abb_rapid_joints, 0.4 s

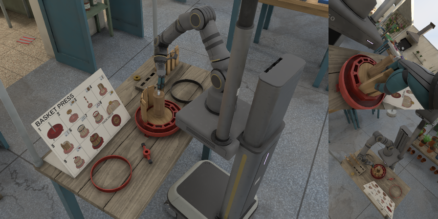R joints 13 35 11 105 30 78 -152, 367 79 151, -9 21 -97, -66 72 21, 10, tips 13 26 105, 18 48 106, 3 49 105. Torso joints 589. Base. Camera -434 886 1108, 49 -51 -70, -72 -69 0
MoveAbsJ [13.4,35.1,11.1,104.7,29.7,78.4,-152.1], vmax, fine, tool0;
g_MoveTo 9.7;
Set_thumb [12.6,26.0,104.7];
Set_index [18.1,47.7,105.7];
Set_middle [2.9,49.0,105.3];
Set_torso [589.1];
Set_base [0.0,0.0,0.0];

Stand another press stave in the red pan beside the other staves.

MoveAbsJ [7.5,30.7,11.0,109.8,27.1,68.8,-144.9], vmax, fine, tool0;
g_MoveTo 0.0;
Set_thumb [13.6,32.3,103.2];
Set_index [17.7,43.2,104.2];
Set_middle [3.0,47.8,104.8];
Set_base [0.0,-0.1,0.0];
